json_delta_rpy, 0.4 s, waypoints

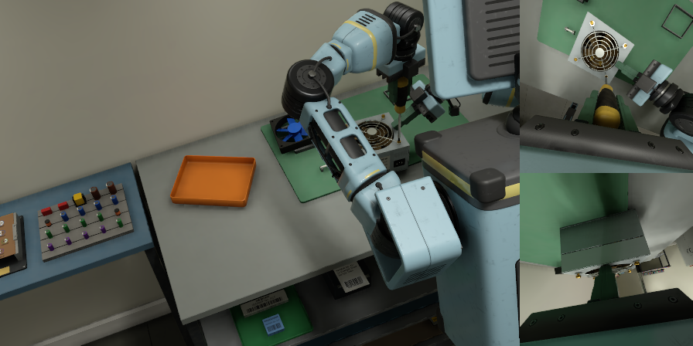R 552 21 113, 3 80 -60, -100 3 0, 0. L 501 43 266, 0 -1 -100, 27 -96 1, 31. Base. Camera -572 575 1235, 69 -10 -71, -26 -96 -13

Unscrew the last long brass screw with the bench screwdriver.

{"right": {"position": {"x": 0.2, "y": -0.5, "z": -7.4}, "rotation": {"roll": -0.9, "pitch": 0.8, "yaw": 0.0}}, "left": {"position": {"x": -2.0, "y": 1.6, "z": -3.0}, "rotation": {"roll": 0.3, "pitch": 0.0, "yaw": 52.5}, "grip": 0.00}, "base": {"forward": -0.4, "left": 0.3, "turn_left": 0.0}}
